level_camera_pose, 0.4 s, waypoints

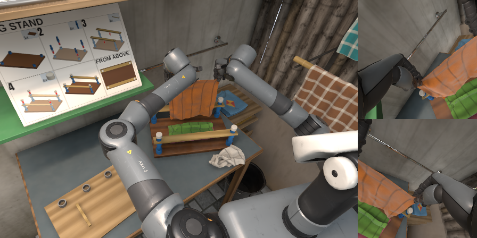R 218 617 875, -3 100 9, -23 -10 97, 0, tips 15 47 123, 24 54 125, 6 54 127, -13 48 121. L 18 618 834, -2 100 10, 15 10 -98, 0, tips 16 -40 124, 24 -51 125, 6 -49 125, -13 -48 121. Base. Camera 1730, 5 71 70, 100 -7 0
R554654469497600509477490597000t500500500i500500500m500500500r500500500 L505654458498600510515510402000t500500500i500500500m500500500r500500500 B500500500

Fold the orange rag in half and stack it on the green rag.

R554659471498600506478494597000t507530485i499480491m500486492r500501500 L504660461499600506516506401000t504469485i498520491m500511494r499499500
